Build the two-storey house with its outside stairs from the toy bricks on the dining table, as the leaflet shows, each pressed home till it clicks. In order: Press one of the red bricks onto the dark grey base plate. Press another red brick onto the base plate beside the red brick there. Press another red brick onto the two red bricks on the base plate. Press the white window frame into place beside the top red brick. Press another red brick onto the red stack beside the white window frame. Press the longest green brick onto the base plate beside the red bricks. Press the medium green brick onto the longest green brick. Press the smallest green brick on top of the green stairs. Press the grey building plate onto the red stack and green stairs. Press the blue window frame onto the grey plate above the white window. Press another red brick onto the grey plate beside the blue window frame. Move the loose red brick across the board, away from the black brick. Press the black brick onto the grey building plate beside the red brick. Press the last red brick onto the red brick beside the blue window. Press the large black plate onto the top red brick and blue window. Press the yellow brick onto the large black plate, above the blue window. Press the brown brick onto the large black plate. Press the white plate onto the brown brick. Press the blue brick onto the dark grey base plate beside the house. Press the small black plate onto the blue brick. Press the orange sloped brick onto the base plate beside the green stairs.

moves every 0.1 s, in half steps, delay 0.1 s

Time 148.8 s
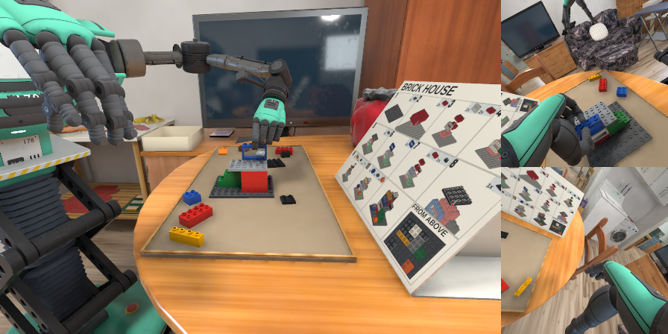C520 R454509319500600500592500460096t515488623i521606624m504607626r487607622l472604602e373484270 L500542405477597496511506599003t519467606i518443608m506455563r490457556l478459551e452482478

hold
L497498497
Li504517489
L500500498
L504500499
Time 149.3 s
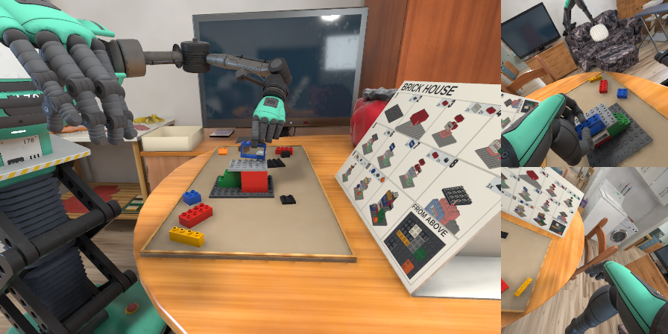C520 R454509319500600500592500460096t515488623i521606624m504607626r487607622l472604602e373484270 L500541404477597496511507599003t519467606i518443608m506455563r490457556l478459551e452482478

L500500498
L496502499
L498500501
L501502504
L503508503
